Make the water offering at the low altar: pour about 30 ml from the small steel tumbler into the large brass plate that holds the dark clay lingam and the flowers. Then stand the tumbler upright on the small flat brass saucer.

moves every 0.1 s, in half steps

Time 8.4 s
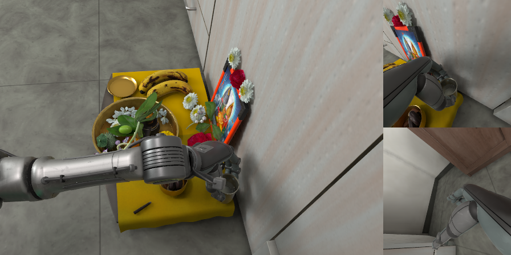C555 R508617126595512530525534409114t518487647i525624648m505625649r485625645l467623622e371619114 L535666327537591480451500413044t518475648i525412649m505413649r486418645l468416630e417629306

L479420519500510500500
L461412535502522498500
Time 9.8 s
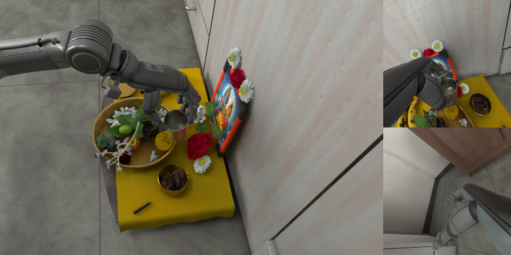C555 R508617126595512530525534409114t518487647i525624648m505625649r485625645l467623622e371619114 L502642355523596482407516468044t518475648i525412649m505413649r485418645l468416630e381612357

L452498538533532497500
L459500532533530497500
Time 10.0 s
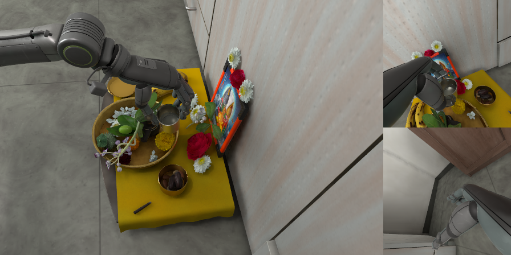C555 R508617126595512530525534409114t518487647i525624648m505625649r485625645l467623622e371619114 L498642358523597489404520479044t518475648i525412649m505413649r485418645l468416630e376609361

L466500525531526496500
L473500520529520498500
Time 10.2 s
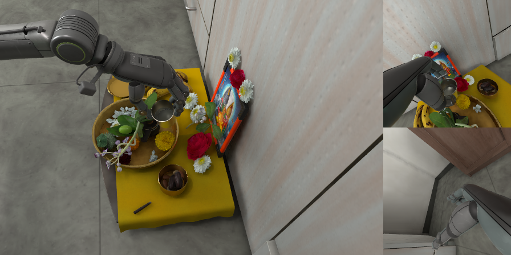C555 R508617126595512530525534409114t518487647i525624648m505625649r485625645l467623622e371619114 L495643361523597496403522489044t518475648i525412649m505413649r485418645l468416630e373607362

L478498515523516497500
L482498510518512499500
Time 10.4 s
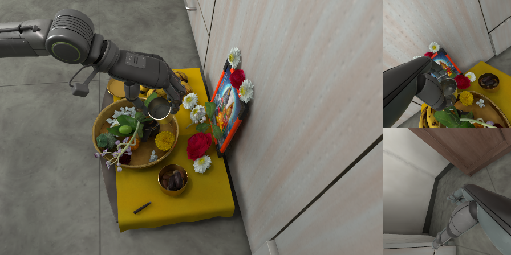C555 R508617126595512530525534409114t518487647i525624648m505625649r485625645l467623622e371619114 L493643363523597502403523495044t518475648i525412649m505413649r485418645l468416630e371606363

L489498506512508498500
hold
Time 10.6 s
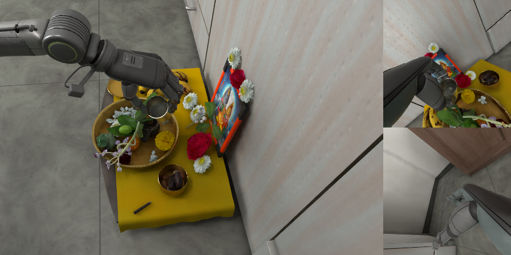C555 R508617126595512530525534409114t518487647i525624648m505625649r485625645l467623622e371619114 L492643363524597505403524499044t518475648i525412649m505413649r485418645l468416630e369606363

hold
hold
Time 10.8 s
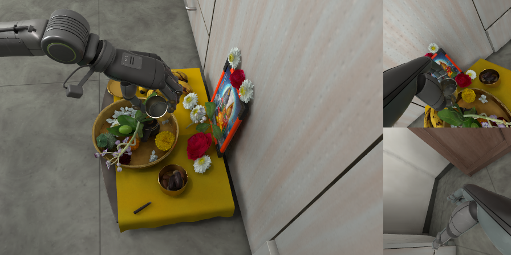C555 R508617126595512530525534409114t518487647i525624648m505625649r485625645l467623622e371619114 L491643364524597506403525500044t518475648i525412649m505413649r485418645l468416630e369606363

hold
hold
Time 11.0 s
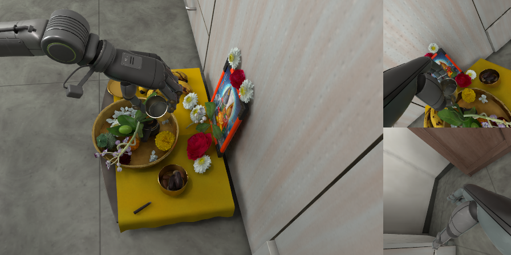C555 R508617126595512530525534409114t518487647i525624648m505625649r485625645l467623622e371619114 L491643364524597506403525500044t518475648i525412649m505413649r485418645l468416630e369606363

hold
hold
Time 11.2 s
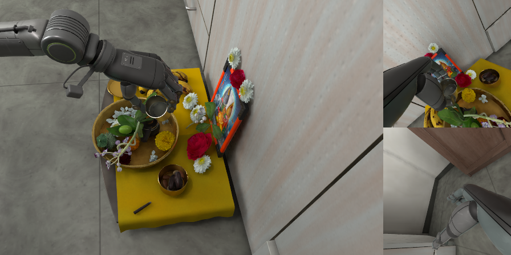C555 R508617126595512530525534409114t518487647i525624648m505625649r485625645l467623622e371619114 L491643364524597506403524500044t518475648i525412649m505413649r485418645l468416630e369606363

hold
L497500495515500494500
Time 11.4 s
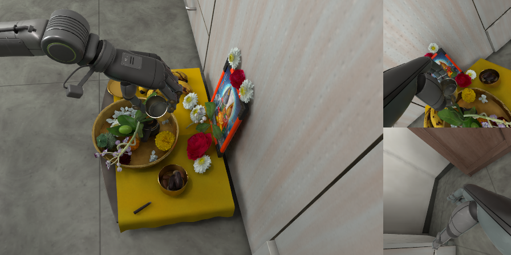C555 R508617126595512530525534409114t518487647i525624648m505625649r485625645l467623622e371619114 L491643364524597506403524500044t518475648i525412649m505413649r485418645l468416630e369606363

L495502493528502488500
L494506489539502483500
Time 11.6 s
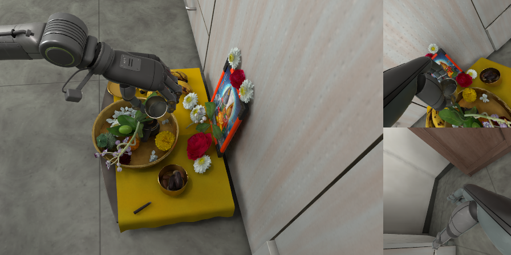C555 R508617126595512530525534409114t518487647i525624648m505625649r485625645l467623622e371619114 L491643364527596512404527501044t518475648i525412649m505413649r485418645l468416630e368607361

L495506489541500482500
L496508487543500482500
